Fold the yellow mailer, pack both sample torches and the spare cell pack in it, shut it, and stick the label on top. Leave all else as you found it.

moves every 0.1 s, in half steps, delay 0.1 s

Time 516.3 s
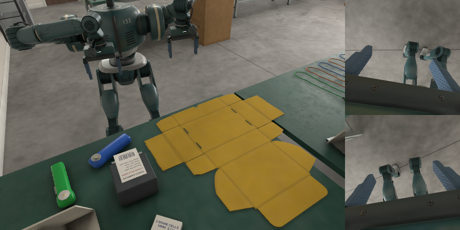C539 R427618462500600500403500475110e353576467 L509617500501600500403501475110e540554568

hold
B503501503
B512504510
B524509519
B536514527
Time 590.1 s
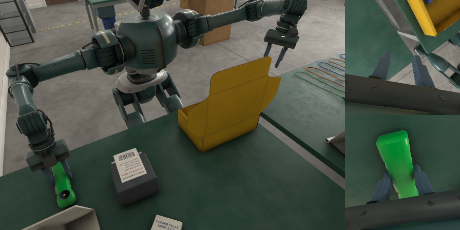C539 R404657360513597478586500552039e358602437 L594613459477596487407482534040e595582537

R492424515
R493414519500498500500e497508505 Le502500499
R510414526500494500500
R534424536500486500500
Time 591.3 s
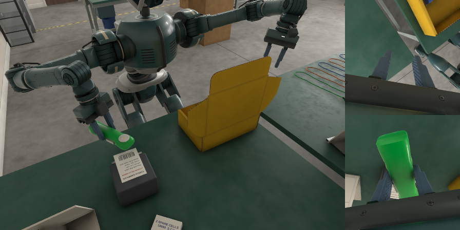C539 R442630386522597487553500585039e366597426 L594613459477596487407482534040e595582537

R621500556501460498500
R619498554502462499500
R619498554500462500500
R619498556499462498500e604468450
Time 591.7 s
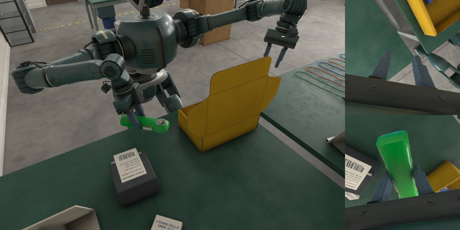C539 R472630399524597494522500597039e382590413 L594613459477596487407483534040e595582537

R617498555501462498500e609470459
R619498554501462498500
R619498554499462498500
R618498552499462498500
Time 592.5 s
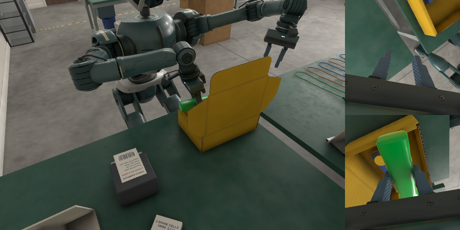C539 R523630424523597510465499594039e434582401 L594613459477596487407483534040e595582537

R555566529499482498500
R517588514
R499582504
R498562501499500498500
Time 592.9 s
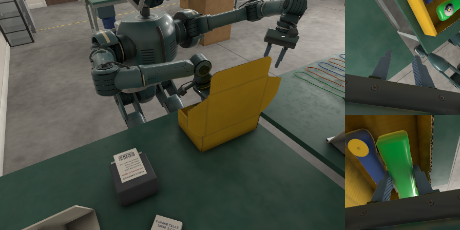C539 R533643430522597512454499589039e448589403 L594613459477596487407482534040e595582537

R501546498
R501538496500500500511
R501522498
R499506498
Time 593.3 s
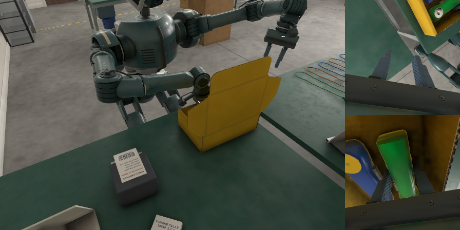C539 R533655430523597512454500589046e448595403 L594613459477596487407482534040e595582537

hold
hold
hold
R494472495
R487442491
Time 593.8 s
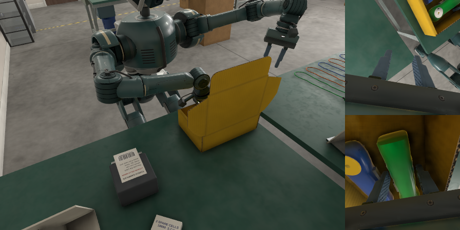C539 R533655430523597512454500589050e448595403 L594613459477596487407482534040e595582537

R480416487e472452498
R468404483500502500506
R441418463497508497500
R412448445494516495511
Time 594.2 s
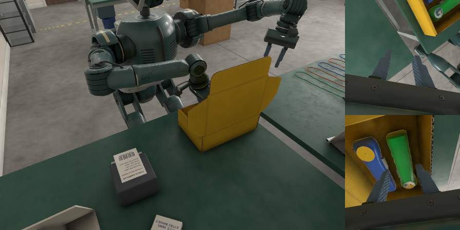C539 R528638427523597512455500589053e442586402 L594613459477596487408482534040e595582537

R393470430494522495500
R383482424494524493508
R381488423494526493500
R384488420492526494506e369512529
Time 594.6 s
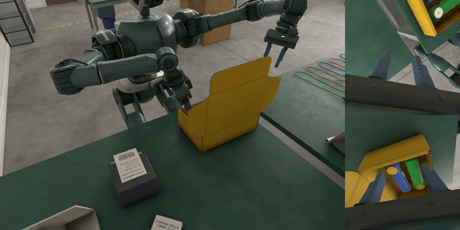C539 R506630413529596503469506595072e416585401 L594613459477596487408482534040e595582537

R396490404492528494500e387516534
R416492387492530494500e419516530
R454496368491530492500
R488498357491530492500
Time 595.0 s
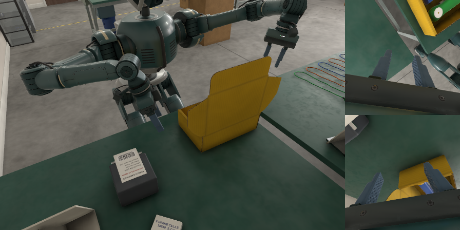C539 R486627395534594493487512598078e392588407 L594613459477596487408482534040e595582537

R508502353492530494500
R515502349491530492500
R518502351489530493500
R518506352489528493500e568498477
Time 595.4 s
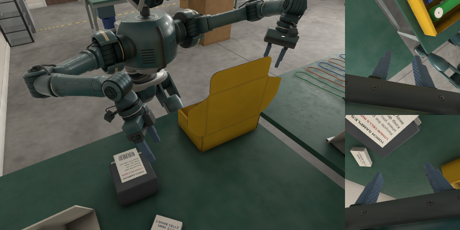C539 R483627360536591479513518598078e397590405 L594613459477596487407482534040e595582537

R519526367491526492500e571506479
R516548387492522494500e570518481
R513560425493514496500
R509554462495508497500
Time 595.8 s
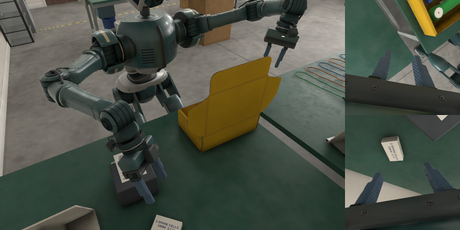C539 R486632332536587467532521592078e412592400 L594613459477596487407483534040e595582537

R504532486
hold
hold
hold
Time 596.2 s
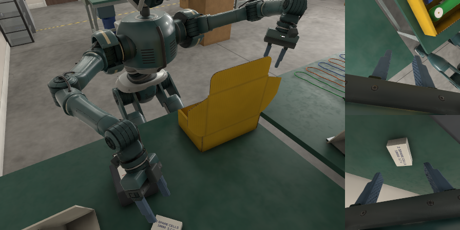C539 R487640326535586464536523591078e415595400 L594613459477596487407482534040e595582537

R498524494
R497548489500498500493
R507560483
R517558480500498500481
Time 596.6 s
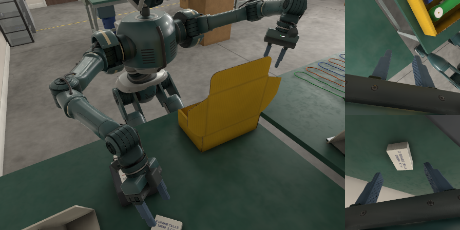C539 R487643326535586464536523591078e415597399 L594613459477596487407482534040e595582537

R520548482
R514536485
R508516491
hold
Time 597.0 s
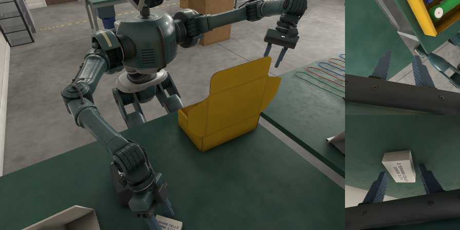C539 R490655322536586465534523591059e423603399 L594613459477596487407482534040e595582537

hold
R500500500498500501472
hold
hold
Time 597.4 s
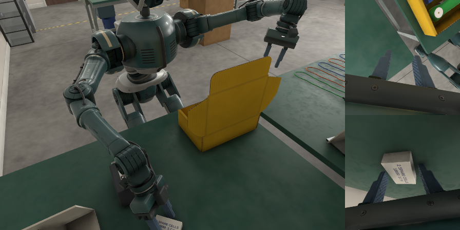C539 R491656321536586465534523591059e424603399 L594613459477596487407482534040e595582537

hold
hold
hold
R492474507
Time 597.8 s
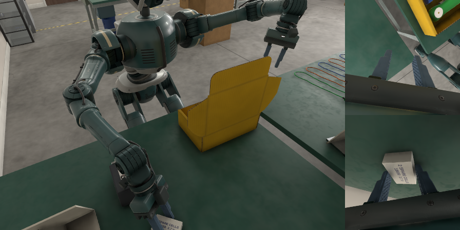C539 R491656321536586464534524591047e423603399 L594613459477596487407482534040e595582537

R484446515
R479422521
R476412526
R476406524
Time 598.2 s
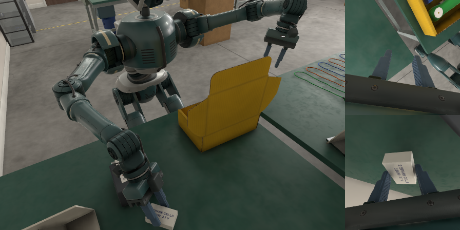C539 R487643325536586464534524591047e417598399 L594613459477596487408482534040e595582537

R476412530
R477440570504490501500
R478472613506480500500e414484526
R476494637508476500500
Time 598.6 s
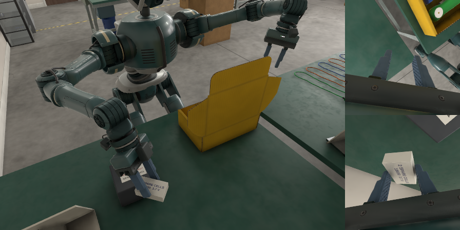C539 R482628337537587467530523593047e406591402 L594613459477596487408482534040e595582537

R475500645511474501500
R473502648511474501500
R476502649511472501500
R494502646511470501500
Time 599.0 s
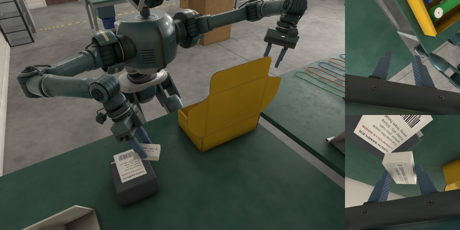C539 R477627364542588478514518597047e387592409 L594613459477596487408482534040e595582537

R519504640511470501500
R560504618511472501500e528486483
R595504595509472502500
R615504578509472502500
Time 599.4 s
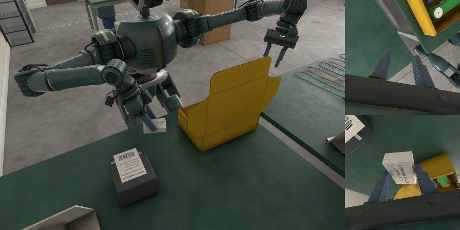C539 R481628393544589492493512599047e384592411 L594613459477596487407482534040e595582537

R621502568508474500500
R621500564508476498500e619484466
R621502564508476498500e625484477
R621502564508476500500
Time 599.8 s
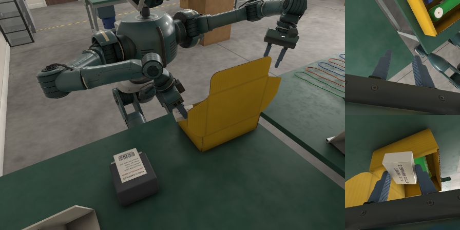C539 R510629411543590508471505596047e408588402 L594613459477596487407483534040e595582537

R621506562506478500500
R605524550506480498500
R584544537506484498500
R547556517
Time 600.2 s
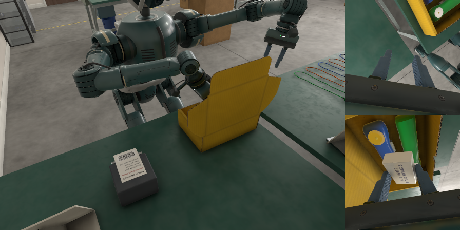C539 R534632423540589520456500590047e436588401 L594613459477596487407482534040e595582537

R517558501499498498500
R504552493
R502540493499500498511
R501524498
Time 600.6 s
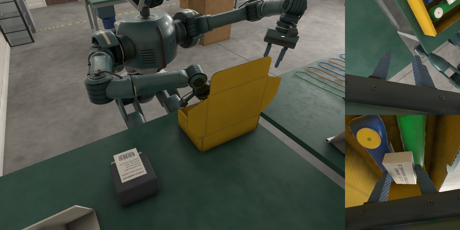C539 R539644424540589521454500589047e442594401 L594613459477596487407482534040e595582537

hold
hold
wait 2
R488476493
R475448485
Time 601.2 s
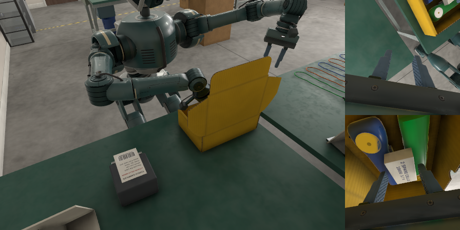C539 R539646424541589521454500589058e442596401 L594613459477596487407482534040e595582537

R458428473498498501500
R440422460499494502495e443462496
R417432439495488504500
R402446423492484502495
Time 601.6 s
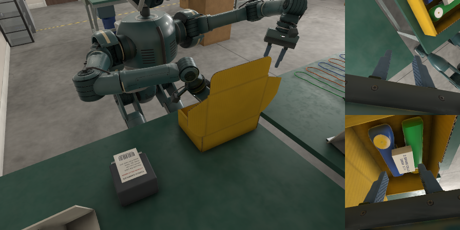C539 R532634419540589520453501588057e433590400 L594613459477596487408482534040e595582537

R395454415492482502500
R393454415493480504496
R393454415491480505500
R395456415491482505497
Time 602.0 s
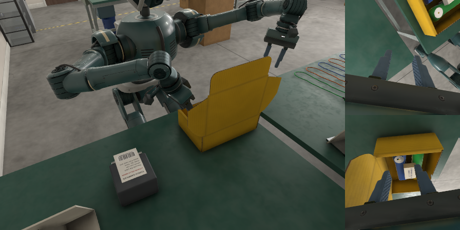C539 R507621400536591520441505581045e415588400 L594613459477596487408482534040e595582537

R398458418491482505500e455488511
R409462425493484504500e462484513
R431470443495488504500
R453480462495492504500
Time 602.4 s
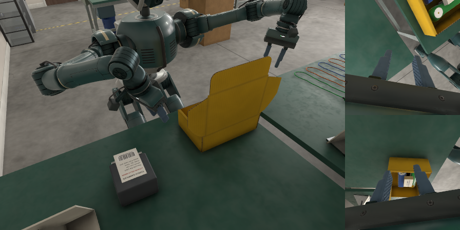C539 R485611383531593519431508572042e404586403 L594613459477596487407482534040e595582537

R477492480
R492498494500498500500
R499500498
hold
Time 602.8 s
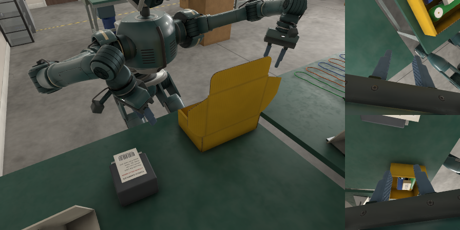C539 R479608378529594519428509569042e403585404 L594613459477596487407482534040e595582537

hold
B499504498
B496511496
B493518493
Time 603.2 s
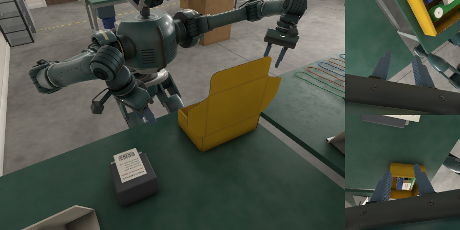C539 R479608378529594519428509569042e403585404 L594613459477596487408482534040e596582537

B491524491
B490529489
B489532487
B488533487
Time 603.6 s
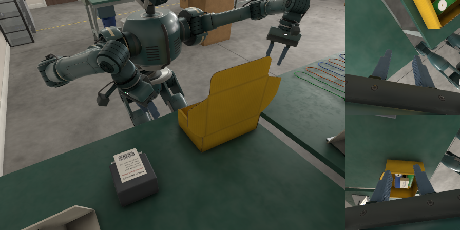C539 R481608386530594518430509571042e406585414 L599613464477596488408482536040e602582542

B488531487
B490529488
B492524491
B494518493
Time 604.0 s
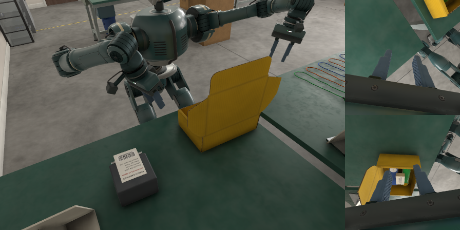C539 R485608398531594517433509574042e411585429 L605613471476596489410482540040e612582549

B496511496
hold
hold
hold
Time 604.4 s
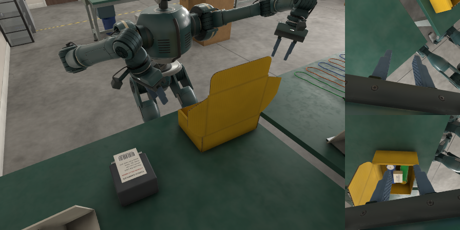C539 R487608402531594516434509575042e413585434 L609613474476596489411482541040e616582551

hold
hold
R513494488505504496500 L490488480492506507500
R529488470510510493500 L478476454479512515500
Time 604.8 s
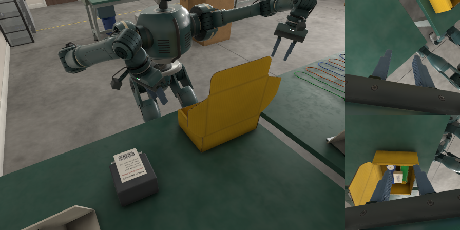C539 R487608402531594516434509574042e413585434 L608613474476596489411482541040e616582551

R546480453514516490500 L467464426469520522500
R559474440517522487500 L458450408459524529497
R563472437520524484500 L452442397453528533500
R557476441518522484500 L452438395452530533500e482510432
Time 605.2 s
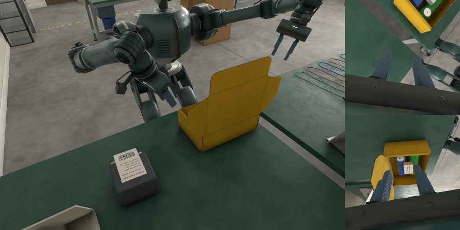C539 R496604393540589522443505582042e425583431 L601605459459587473421480557037e615583544

R544480453513516488500 L449436394450530536500e474510426
R530486468508510493500 L451436398452528535500
R516492483503506497500 L455438405453526533500
L460444414457524530500
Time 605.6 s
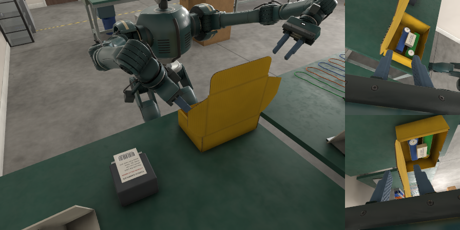C539 R506600383550582526454500589042e443581429 L591591436431559459441487580037e609585526

L468456434467518522500
L479470456477512515500
L490486480
L496496493496502501500
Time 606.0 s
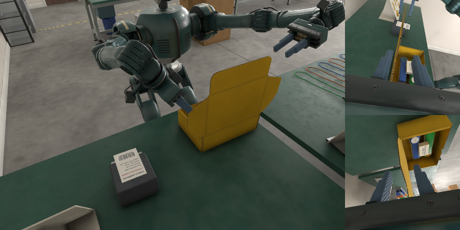C539 R506599382551582526455500589042e444580430 L584582423417537458454498589037e595585508

hold
hold
hold
hold
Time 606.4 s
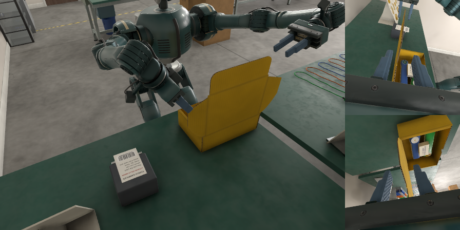C539 R506599382551582526455500589042e444580430 L583581421416534458455500589037e593584506

R514520506500500500487 L485508492500500500494
R529540512502498499478 L466514483500498500487
R531546514 L457520475502498501500
R528540510 L455520476502500501496
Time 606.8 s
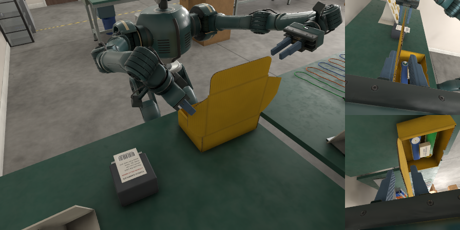C539 R510605384551582527454499589026e443583429 L579583418416534457455500589024e595586507

R516524506 L456516478500500500500
R505508503500500500480 L466514483500498500480
L483508491
hold
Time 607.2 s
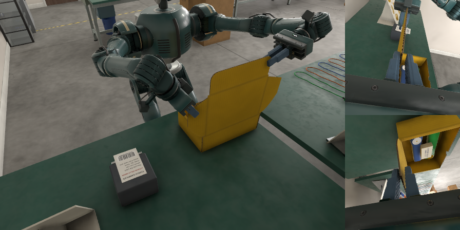C539 R513609385551582527454499589007e443586428 L571587414416534457454499589007e594590506

hold
L499500502498500499500
L496502507483500493500
L493504512466500483500
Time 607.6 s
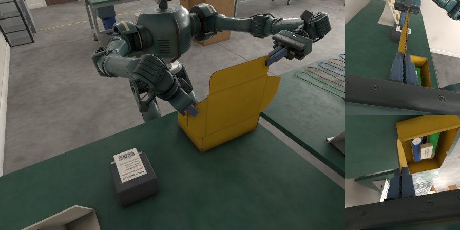C539 R513609385551582527454500589002e443586428 L570587414417534456454502589002e595590506

L489508520448500474500e555530559
L487512525438502468500
L487516525433502466500
L488522522431502466500
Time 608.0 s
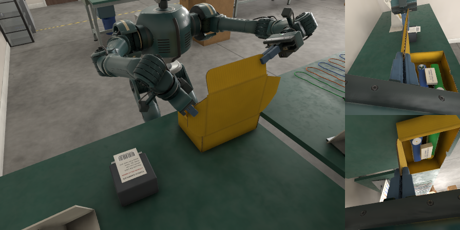C539 R513609385551582527454500589002e442586428 L568588418423531445457539582002e605597518

L491526517431500466500e526554551
L492528515433500464500
L491530513433500464500
L495530510431500464500
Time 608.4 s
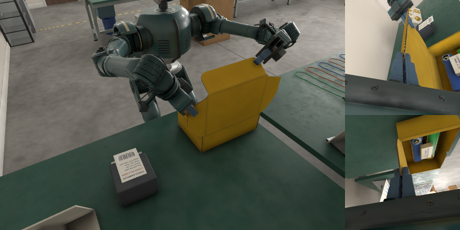C539 R513609385551582526454500589002e443586428 L566592422430519432474583550002e611609529

L495532506433500466500
L498530501436500467500e480572508
L499524498448500474500
L500516500463500482500
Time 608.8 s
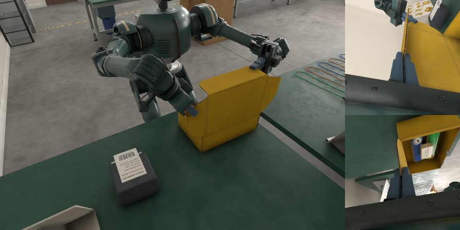C539 R513609385551582526454500589002e443586428 L565599424432499426501600498002e609625534

L500510500480500489500
L501504498493500496500
hold
L500500500
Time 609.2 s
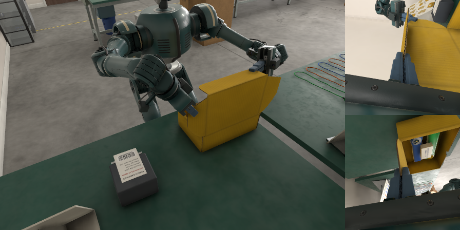C539 R513609385551582526454500589002e443586428 L565600424432494427507599486002e606632534

hold
L500500500498500499517
hold
L500502500500500500500
hold
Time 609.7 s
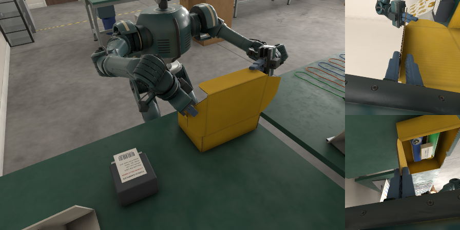C539 R513609385551582526454500589002e443586428 L565600424432494427508599485013e606632533

L502502501502500501505
L513496515512500507500
L528486529527500513505
L549474544549500523500e540436544
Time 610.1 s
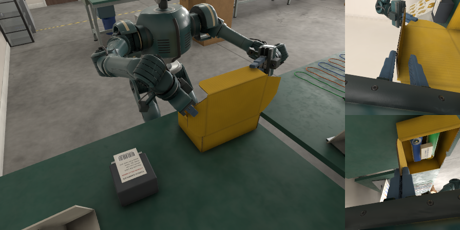C539 R513609385551582527454500589002e443586428 L566600425432495427505599489025e607631535

L561462549569502536500e542414542
L558450533581502540500
L551446510587500541500
L547456496591496538500
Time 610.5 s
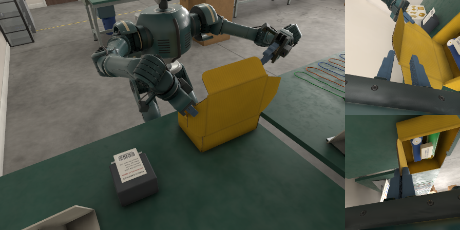C539 R513609385551582526455500589002e443586428 L578592434431513429482592535030e615614541

Re502502499 L545476491592490529503e485406444
L544512480590484508500e472408435
L542540473587482491500e453414420
L532548476570486483500
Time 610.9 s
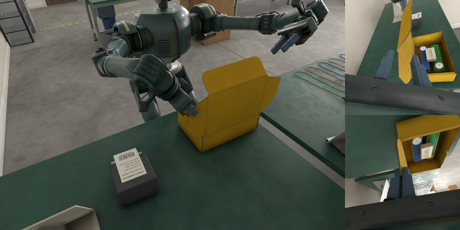C539 R513609385551582526454500589002e443586428 L588587432430544444462544581033e612595529

R500500500 L520538482550490485500
L514536485540490488500
L512536484536492489493
L495542483528494488500
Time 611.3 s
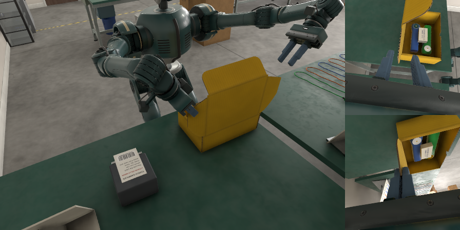C539 R513609385551582527454500589002e443586428 L593596428440571463456510590033e600583513

L475550480517496487490
L469552480509498489500
L470544482506500492480
L480526489
